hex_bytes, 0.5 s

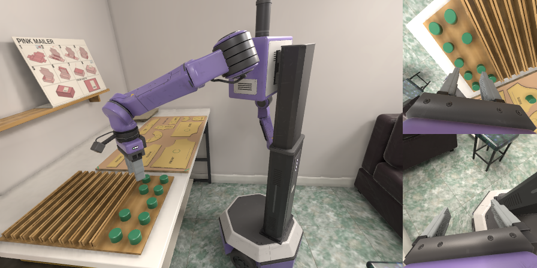R 556 820 1115, 42 75 -51, -59 -19 -78, 94. L -234 351 513, 0 100 0, -65 0 76, 48. Base. Camera 1286, -3 41 91, 100 7 0

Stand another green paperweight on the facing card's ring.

80080080080080080000091D56BAED8097E87D47DA800800800
